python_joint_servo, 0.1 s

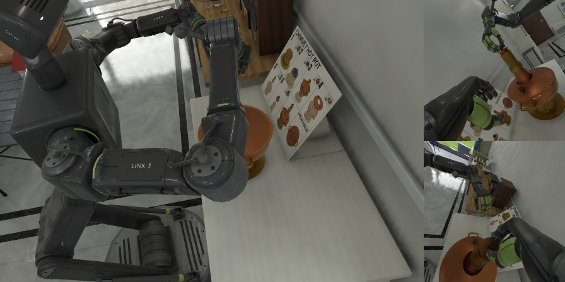R joints 101 33 -78 103 -79 65 -159, 436 9 1104, -13 14 -98, 57 82 4, 15, tips 15 30 124, 21 60 125, 4 61 125, -13 54 122, -28 57 109. L joints 40 67 -34 99 -48 57 118, 468 237 992, 18 -51 -84, -29 79 -54, 42, tips 15 -18 125, 21 -75 125, 4 -75 125, -13 -76 122, -27 -78 109. Torso joints 389. Base. Camera 282 -697 1623, 7 68 -73, 95 -26 -15
right.servo_j([1.767, 0.579, -1.353, 1.799, -1.383, 1.135, -2.776])
right.gripper.move(0.015)
right.move_thumb(0.015, 0.030, 0.124)
right.move_index(0.021, 0.060, 0.125)
right.move_middle(0.004, 0.061, 0.125)
right.move_ring(-0.013, 0.054, 0.122)
right.move_little(-0.028, 0.057, 0.109)
left.servo_j([0.695, 1.175, -0.595, 1.720, -0.844, 0.999, 2.052])
left.gripper.move(0.042)
left.move_thumb(0.015, -0.018, 0.125)
left.move_index(0.021, -0.075, 0.125)
left.move_middle(0.004, -0.075, 0.125)
left.move_ring(-0.013, -0.076, 0.122)
left.move_little(-0.027, -0.078, 0.109)
torso.move(0.389)
base.move(0.000, 0.000, 0.000)

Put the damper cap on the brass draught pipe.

right.servo_j([1.751, 0.584, -1.361, 1.812, -1.400, 1.121, -2.773])
right.gripper.move(0.001)
right.move_thumb(0.017, 0.043, 0.120)
right.move_index(0.020, 0.050, 0.122)
right.move_middle(0.005, 0.057, 0.123)
left.move_ring(-0.012, -0.076, 0.122)
